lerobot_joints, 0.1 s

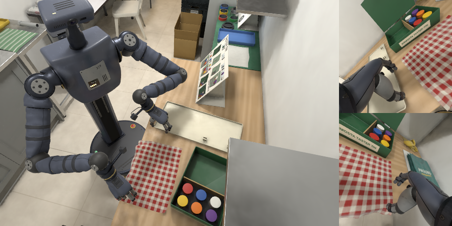R joints 36 37 -41 106 30 -80 38, 566 -189 79, -2 -1 -100, 100 9 -2, 63, tips 15 8 124, 23 86 125, 6 86 125, -10 40 67, -21 39 60. L joints 50 35 -71 131 23 -115 97, 425 129 104, 0 0 -100, -91 -42 0, 69, tips 15 -4 124, 23 -88 126, 6 -88 125, -10 -40 66, -21 -39 60. Torso joints 701. Base. Camera 874 -206 1002, -44 40 -81, 67 74 0
{"right_j1.pos": 36.2, "right_j2.pos": 36.7, "right_j3.pos": -40.5, "right_j4.pos": 106.4, "right_j5.pos": 29.7, "right_j6.pos": -79.7, "right_j7.pos": 37.6, "right_grip.pos": 66, "right_thumb_x.pos": 15.3, "right_thumb_y.pos": 8.2, "right_thumb_z.pos": 124.3, "right_index_x.pos": 23.2, "right_index_y.pos": 86.5, "right_index_z.pos": 125.2, "right_middle_x.pos": 6.0, "right_middle_y.pos": 86.3, "right_middle_z.pos": 125.0, "right_ring_x.pos": -10.3, "right_ring_y.pos": 39.9, "right_ring_z.pos": 66.6, "right_little_x.pos": -21.3, "right_little_y.pos": 39.2, "right_little_z.pos": 59.8, "left_j1.pos": 49.5, "left_j2.pos": 35.0, "left_j3.pos": -70.8, "left_j4.pos": 131.2, "left_j5.pos": 22.8, "left_j6.pos": -115.2, "left_j7.pos": 97.1, "left_grip.pos": 72, "left_thumb_x.pos": 15.1, "left_thumb_y.pos": -4.2, "left_thumb_z.pos": 124.3, "left_index_x.pos": 23.3, "left_index_y.pos": -88.3, "left_index_z.pos": 125.5, "left_middle_x.pos": 6.2, "left_middle_y.pos": -87.6, "left_middle_z.pos": 125.5, "left_ring_x.pos": -10.0, "left_ring_y.pos": -40.0, "left_ring_z.pos": 65.9, "left_little_x.pos": -21.4, "left_little_y.pos": -39.0, "left_little_z.pos": 59.8, "t1.pos": 700.8, "forward.pos": 0.0, "left.pos": 0.0, "turn_left.pos": 0.0}

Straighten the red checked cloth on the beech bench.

{"right_j1.pos": 38.6, "right_j2.pos": 36.4, "right_j3.pos": -41.4, "right_j4.pos": 101.0, "right_j5.pos": 36.0, "right_j6.pos": -73.4, "right_j7.pos": 27.1, "right_grip.pos": 61, "right_thumb_x.pos": 15.3, "right_thumb_y.pos": 13.2, "right_thumb_z.pos": 124.3, "right_index_x.pos": 23.2, "right_index_y.pos": 84.7, "right_index_z.pos": 125.4, "right_middle_x.pos": 6.0, "right_middle_y.pos": 84.6, "right_middle_z.pos": 125.0, "right_ring_x.pos": -10.3, "right_ring_y.pos": 39.9, "right_ring_z.pos": 65.6, "right_little_x.pos": -20.9, "right_little_y.pos": 39.3, "right_little_z.pos": 59.7, "left_j1.pos": 50.4, "left_j2.pos": 30.3, "left_j3.pos": -73.2, "left_j4.pos": 125.2, "left_j5.pos": 21.6, "left_j6.pos": -115.4, "left_j7.pos": 100.2, "left_grip.pos": 62, "left_thumb_x.pos": 15.1, "left_thumb_y.pos": -9.2, "left_thumb_z.pos": 124.3, "left_index_x.pos": 23.3, "left_index_y.pos": -84.1, "left_index_z.pos": 125.4, "left_middle_x.pos": 6.2, "left_middle_y.pos": -84.6, "left_middle_z.pos": 125.5, "left_ring_x.pos": -10.0, "left_ring_y.pos": -41.0, "left_ring_z.pos": 65.9, "left_little_x.pos": -20.4, "left_little_y.pos": -39.0, "left_little_z.pos": 59.8, "t1.pos": 699.3, "forward.pos": 0.1, "left.pos": 0.0, "turn_left.pos": 0.0}
